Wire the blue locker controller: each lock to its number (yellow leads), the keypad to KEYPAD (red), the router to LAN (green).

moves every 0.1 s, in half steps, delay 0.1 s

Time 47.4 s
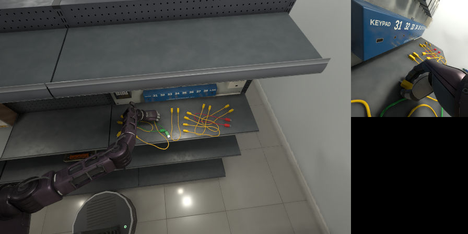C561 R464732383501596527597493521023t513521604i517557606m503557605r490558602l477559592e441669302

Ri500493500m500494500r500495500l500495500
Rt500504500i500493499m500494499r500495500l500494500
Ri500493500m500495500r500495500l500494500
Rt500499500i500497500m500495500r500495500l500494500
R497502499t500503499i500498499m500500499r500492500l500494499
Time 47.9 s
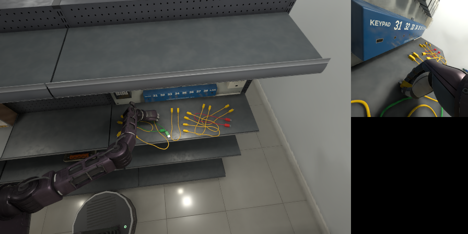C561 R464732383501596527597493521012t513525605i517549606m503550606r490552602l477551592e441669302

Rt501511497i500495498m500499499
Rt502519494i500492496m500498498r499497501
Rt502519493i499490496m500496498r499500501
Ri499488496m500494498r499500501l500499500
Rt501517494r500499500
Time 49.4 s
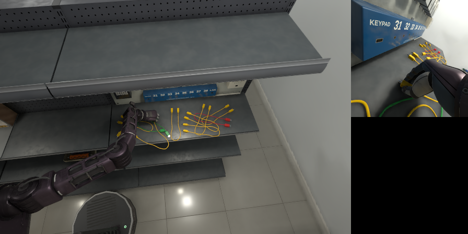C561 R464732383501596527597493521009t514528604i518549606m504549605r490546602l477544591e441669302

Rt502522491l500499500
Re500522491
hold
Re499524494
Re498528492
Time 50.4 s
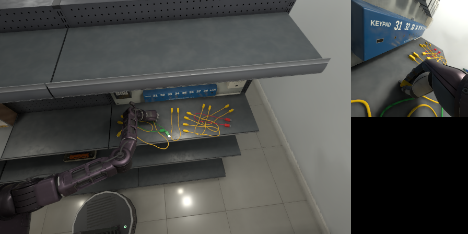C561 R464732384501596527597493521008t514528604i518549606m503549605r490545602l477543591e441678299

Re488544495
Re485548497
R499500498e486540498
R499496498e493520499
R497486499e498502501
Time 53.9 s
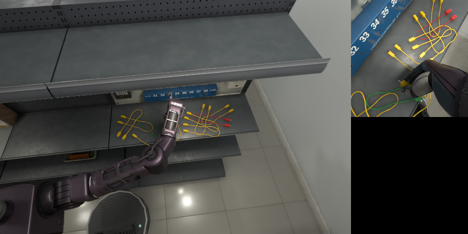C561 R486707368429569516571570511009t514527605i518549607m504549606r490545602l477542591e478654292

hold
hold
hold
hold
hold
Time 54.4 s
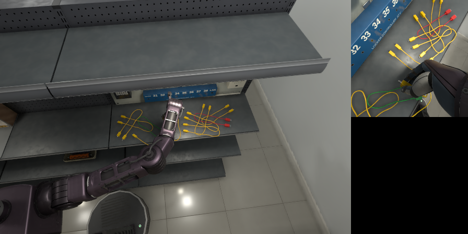C561 R485707368430569516571570511009t514527605i518549607m504549606r490545602l477542591e478654292

hold
hold
hold
R496500497
R494500497 B500499500
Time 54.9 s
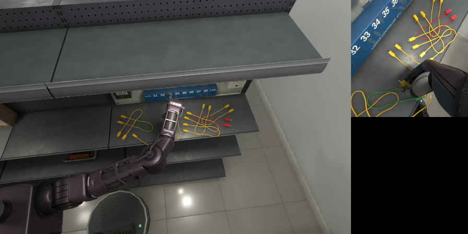C561 R485707368430569516571570511009t514527605i518549607m504549606r490545602l477542591e478654292

R492500497 B500497500
R492498497 B499496500
R490500498 B499496500
R489498497 B499496500
R484498495 B499495500
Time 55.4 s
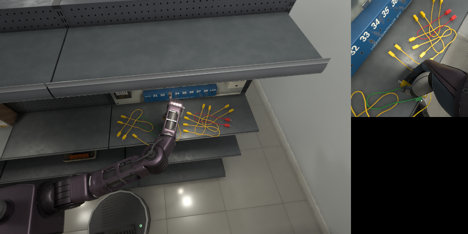C561 R485707368430569516571570511009t514527605i518549607m504549606r490545602l477542591e480653292

R482498496 B499494500
R483498498 B499493500
R483500498 B499493500
R483500498 B499492500
R478498496 B498491500
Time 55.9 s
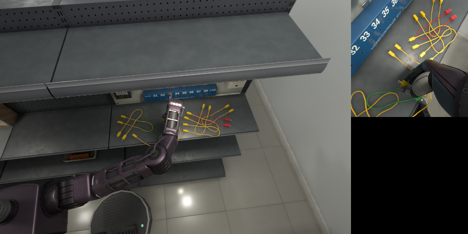C561 R485707368430569516571570511009t514527605i518549607m504549606r490545602l477542591e483650292

R478498496 B498490500
R478498496 B498490500
R476498497 B498489500
R473498496 B498489500
R473500496 B498488500
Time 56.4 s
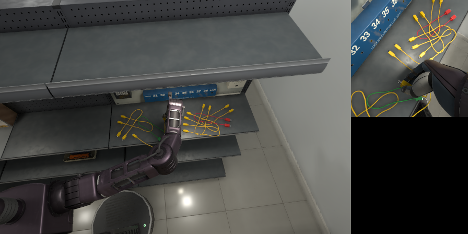C561 R485707367430569516571570511009t514527605i518549607m504549606r490545602l477542591e489647291

R470500495 B498488500
R470498498 B498487501
R471498497 B498486500
R469498496 B497486500
R469500496 B497486500
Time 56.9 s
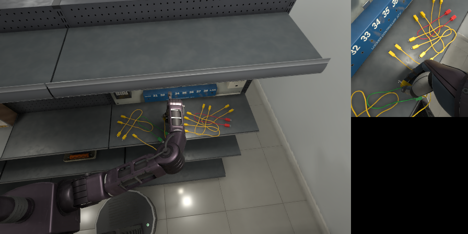C561 R485707368430569516571569511009t514527605i518549607m504549606r490545602l477542591e494645291

R466500495 B497485500
R464498496 B498484500
R465500498 B498484500
R465500498 B497484501
R462498497 B497484500
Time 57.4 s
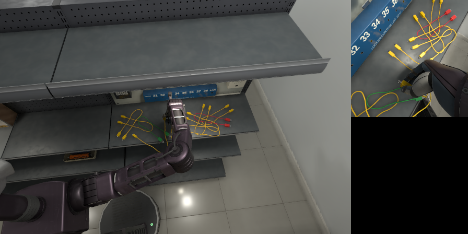C561 R485707368430569516571570511009t514527605i518549607m504549606r490545602l477542591e503643292

R461498493 B497483500
R461498495 B497483500
R462500497e496490505 B497483501
R462500497e496490505 B497483500
R461498495 B497483500
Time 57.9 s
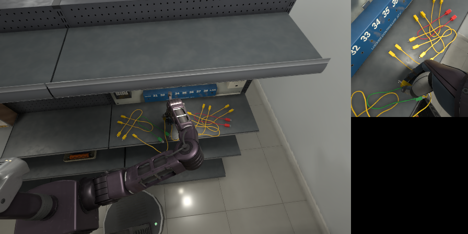C561 R485707368430569515571570511009t514527605i518549607m504549606r490545602l477542591e511641294

R460498496 B497482500
R461498495 B497482500
R461500495 B497482500
R462500497 B497483500
R459500494 B497482500
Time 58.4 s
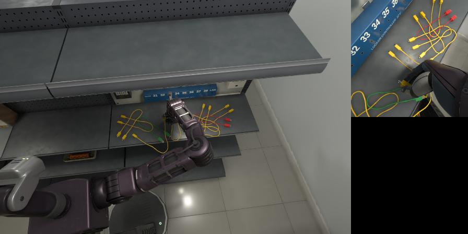C561 R485707368430569516571570511009t514527605i518549607m504549606r490545602l477542591e520640297

R460498496 B496482500
R461498495 B496482500
R463500494 B497483500
R460498496 B497483501
R461498498 B497483501
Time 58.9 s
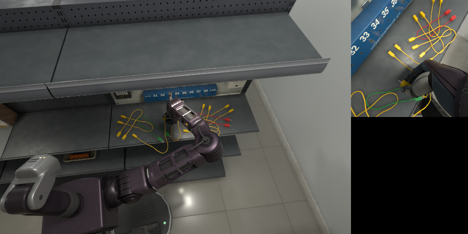C561 R485707368430569516571570511009t514527605i518549607m504549606r490545602l477542591e528639300

R461500498 B497483500
R464500496 B497483500
R464500496 B497483500
R463498494 B497484500
R466498495 B498484500
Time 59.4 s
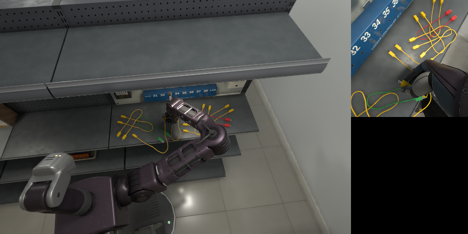C561 R485707368430569515571570511009t514527605i518549607m504549606r490545602l477542591e533637305

R464498496 B498485500
R467500497 B497485500
R467500497 B497486500
R469498496 B498486500
R470498495 B498486500
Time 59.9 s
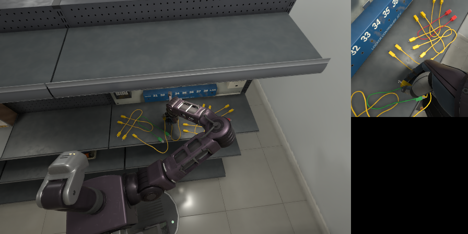C561 R485707368430569515571570511009t514527605i518549607m504549606r490545602l477542591e537633310

R471500497 B497487500
R471500497 B497487501
R473500496 B498488500
R473498496 B498488500
R476500497 B498490500
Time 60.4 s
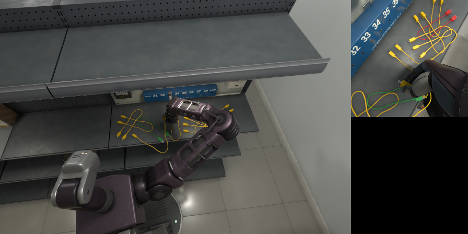C561 R485707368430569515571570511009t514527605i518549607m504549606r490545602l477542591e540629315

R476498497 B499490501
R478498496 B499491500
R480500497 B499491500
R482500496 B498492500
R482498496 B498492500
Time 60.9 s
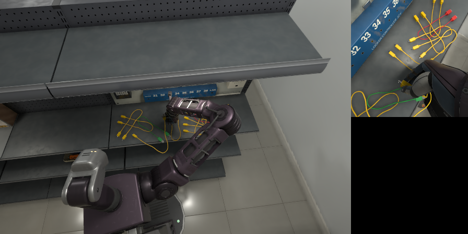C561 R485707368430569515571570511009t514527605i518549607m504549606r490545602l477542591e541628318

R483498498 B499493500
R485498497 B499494500
R486500498 B499495500
R487500498 B499496500
R492500497 B500496500
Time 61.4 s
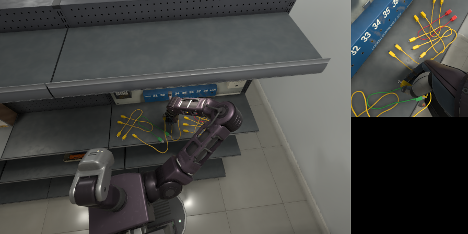C561 R485707368430569515571570511009t514527605i518549607m504549606r490545602l477542591e542626320

R492500497 B500497500
B499498500
R495498498
hold
hold
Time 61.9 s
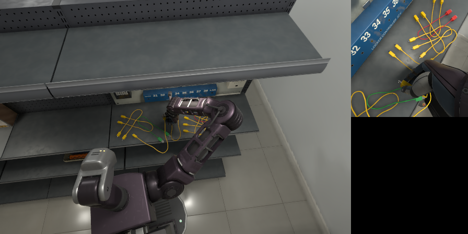C561 R485707368429569515571570511009t514527605i518549607m504549606r490545602l477542591e542625321

hold
hold
R503498496500506509500
R507498492502512521500
R513500486503520537500
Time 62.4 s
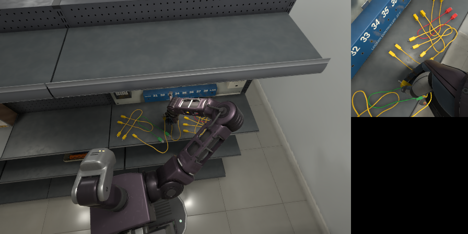C561 R485707368427567517568572509009t514527605i518549607m504549606r490545602l477542591e543626321

R515500485504524547500
R512502489506524551500
R507502492505524549500e568612431
R498506496506520551500e545582443
R491510500508516554500
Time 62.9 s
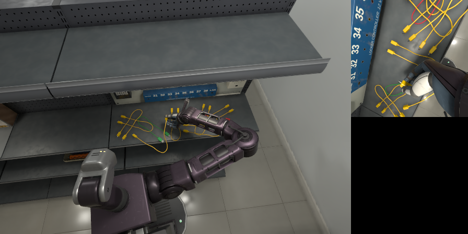C561 R488706366411528537531595502009t514527605i518549607m504549606r490545602l477542591e563651304

R487516518508506554500
R476524537504494552500
R458530558499478541500i499487495m500493497e479674524
R443534572496466527500t501520493i499486495r500498499
R440528572494468514500t501522491i499485494m500492496
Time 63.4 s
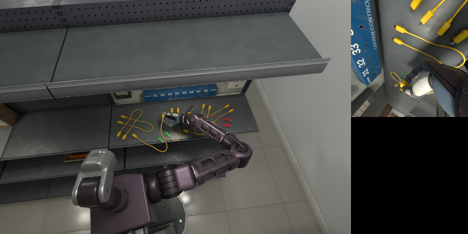C561 R481711376404491528491600504009t514527605i518549607m504549606r490545602l477542591e560682306

R447524559495476507500t501524491i499484494
R462514540496486502500
R478508523498492501500l500499500
R491502514t501521493i498486495m500493497
R496500509t501519494i498488496r500499500
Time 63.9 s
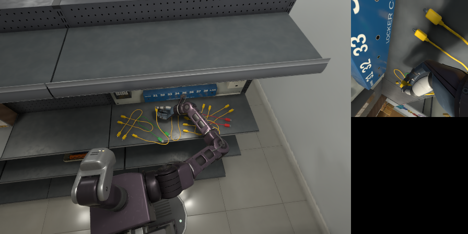C561 R472715386402488515487599499008t514527605i519548607m503548606r490545602l477541591e548695317

hold
R496500502i499487495
Ri499487495
hold
hold
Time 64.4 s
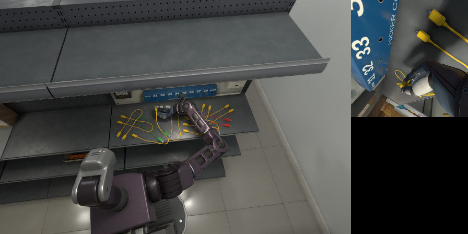C561 R472715387402488516488599499009t514526606i519548607m503548606r490544602l477541591e546696318

hold
R497498499
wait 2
R499500516502502499500
R499502532504502498500
R496502540504502500500
R495502539
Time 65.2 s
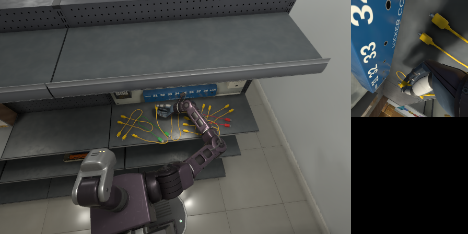C561 R472715390402488516488599500009t514526606i519548607m503548606r490544602l477541591e545696320

R497500533
R496498527
R496498518
R497498511502502499500
R497500508
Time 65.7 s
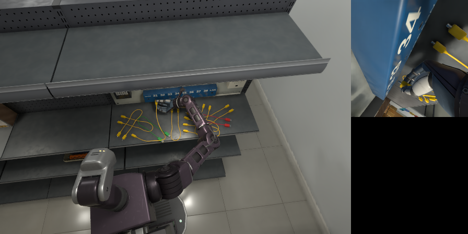C561 R472715398402487516488599501009t513526606i519548607m503548606r490544602l477541591e538697325

R498500505
R497498504
R497498504
R497498504
R497500504t502521492r500498499
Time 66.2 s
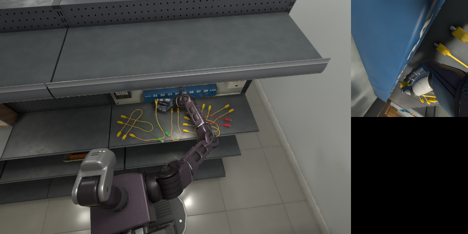C561 R471715400402488517488599502009t513526606i518548607m503548606r490544602l477541591e537698327

R498500505t502523491i498486495m501493497
Rt502525490i498485494m501492497
R496498505t502526490i498484494
hold
Rl500499500
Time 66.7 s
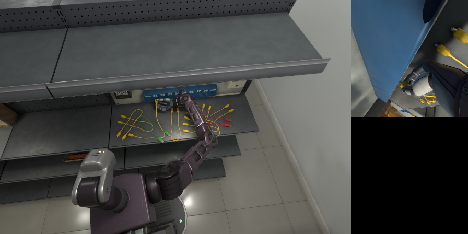C561 R471715401402488517488599502008t512527605i515548607m503548606r489544602l477541591e536697327

hold
hold
R496498505t504530487i503482492m501490495
R495498507t506539479i502476489m501487494r501496499
R495496512t507540478i502475488
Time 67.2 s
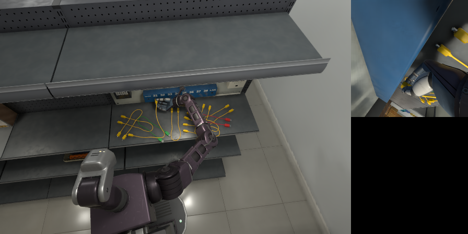C561 R471715401402488517488599502008t511527605i514548606m503548606r489544602l477540591e536697328

R495496512r501496498
R497496511t507540477m501486493
R497496511
hold
hold
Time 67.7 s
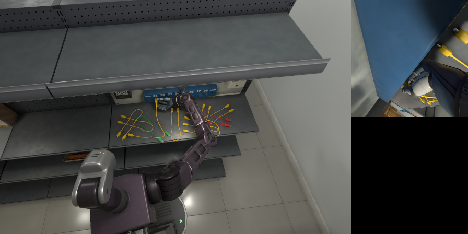C561 R471715402402488516488599502007t512528605i517548607m500547606r490543601l477540591e535697328

R493498513t506540477i498473487
R492496515
R495496516
hold
hold
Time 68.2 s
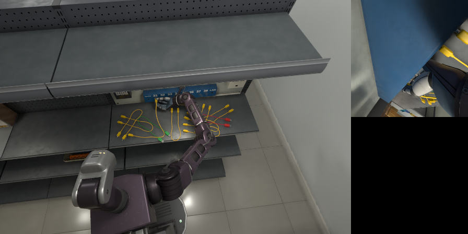C561 R471715403402488517488599502007t512528605i517548607m500547606r490543601l477540591e534697329

hold
R496498505
R496498502t506539478i498473487r500497499
R498500501t504530486i499481492m503491495r500501500l499504501
R497500499t502510496i500497497m502501498r500508500l498511501
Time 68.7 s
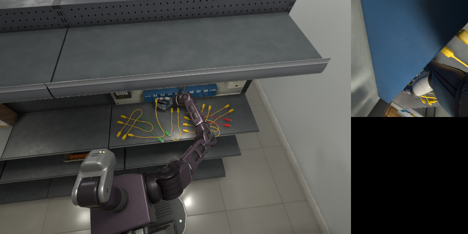C561 R471715402402488517488599502008t512528605i517548607m500547606r490544602l476541592e535697329

Rt501495500i501509499m503510500r499511500l500519501
Rt501492499i502512499m502511499r500510501
R499500498t501491499i501510498m501509499r500509501l501509499
Rt500494500i500505499m501504500l501504499
Rt500499500m500501500
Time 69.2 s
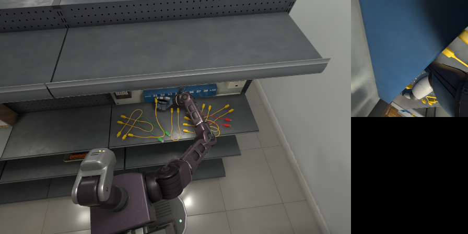C561 R471715403402488517488599502027t513519604i518559605m503559605r490558602l476559592e535697328

R500498496m500499500
R509500491i500499500m500499500
R518500486
R530502480
R537502472502500499500
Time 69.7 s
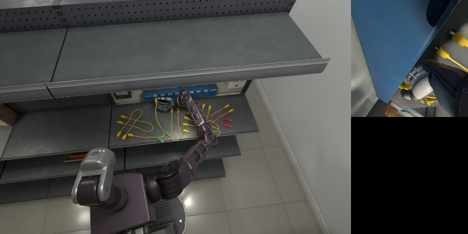C561 R475715401402488517488599502026t513520604i518559605m503558605r490559602l477560592e538697326

R533504467514500497500
R522502468529500496500i500499501
R510502472544500493500
R504500478554500488500
R501498484560500485500
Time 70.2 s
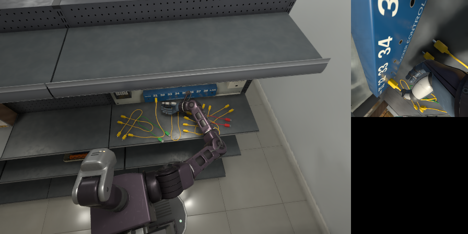C561 R480716394402488515492597524025t513520604i518558606m503558605r490559602l477560592e546697318

R500498487561500482500
R499498489559502483500
R499498489557502479500
R500498491556502478500e516498474
R500498491557504475500
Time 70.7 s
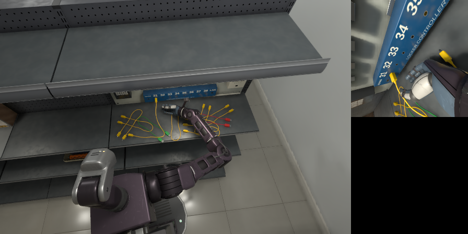C561 R481716391401497511506572569025t513520604i518558606m503558605r490559602l477560592e551699309

R500498491553504472500
R498496492552504471500
R499496494552504466500
R499496494550504465500
R499496494549502463500
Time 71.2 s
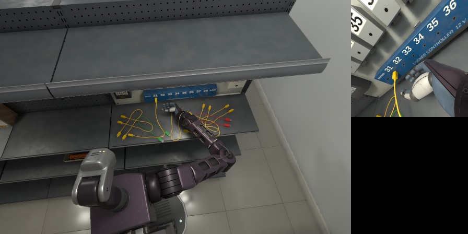C561 R482716390403516518522529593025t513520604i518558606m503558605r490559602l477560592e554697304

R499496494547502460500
R500496496545502456500
R503498496541502458500
R501498497526502473500
R499500498510500488500
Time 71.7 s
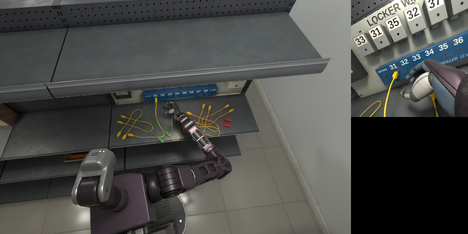C561 R483716389413540530525482595025t513520604i518558606m503558605r490559602l477560592e551707298

hold
hold
hold
hold
R499498498512500480500
R502496499526498459500
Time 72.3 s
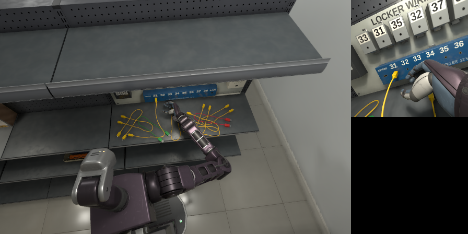C561 R483716389414541530524481595025t513520604i518558606m503558605r490559602l477560592e551707298

R502496499531494448500
R502496499529490447500
R503498501524486447500
R504498503521482444500
R502498504516478444500
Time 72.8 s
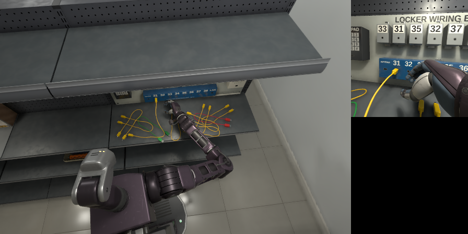C561 R485717390436567538501452587025t513520604i518558606m503558605r490559602l477560592e554700301

R503498505513474446500
R505498504509470448500
R507500505505466450500
R510500506505462453500
R510500506504460455500
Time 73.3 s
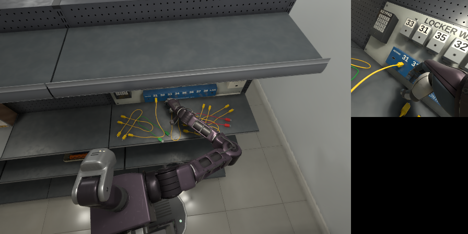C561 R487717391463587533457453577025t513520604i518558606m503558605r490559602l477560592e558679312

R508500507502456456500e488482529
R505502506499450460500e482500530
R503502505499446464500
R505502504500446469500
R505502504499444471500
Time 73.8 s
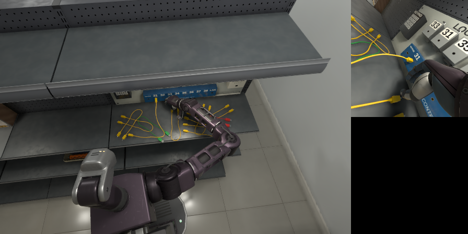C561 R491718393484596523417474550025t513520604i518558606m503558605r490559602l477560592e553678319

R507504505498444474500
R505504506501448479500
R505506506501456484500
R505504504499466489500
R504504503498476492500
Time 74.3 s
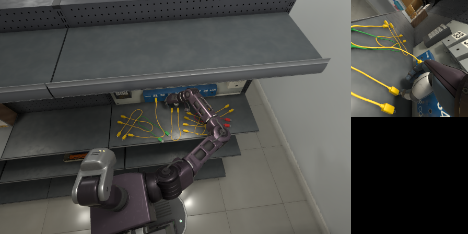C561 R493720395492598518401490513025t513520604i518558606m503558605r490559602l477560592e546680327

R503506501500486496500
R502506499
R502504499
R500502500
hold
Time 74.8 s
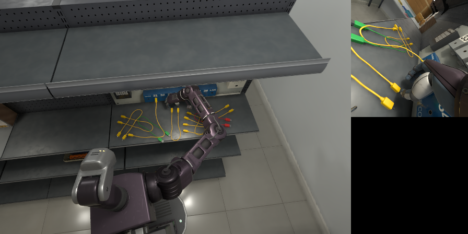C561 R494721396493598516400493501025t513520604i518558606m503558605r490559602l477560592e543681330

hold
hold
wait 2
R498512496
R497524495502502499500
R497532495
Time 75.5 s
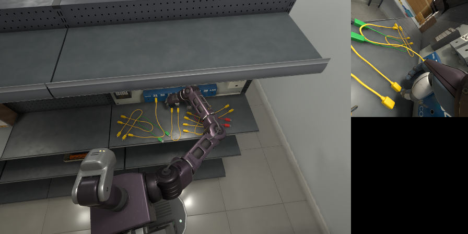C561 R494723396493598516400493501025t513520604i518558606m503558605r490559602l477560592e543681330

R497532495
R495532496
R495528496
R496522497
R497516499
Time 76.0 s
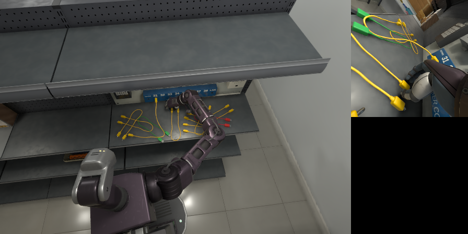C561 R493731395494598517400493502025t513520604i518558606m503558605r490559602l477560592e543685329

R498508501
R498504501
hold
Rt499500501
Rt499503501i500494500m500495500r500494500l500495500
hold
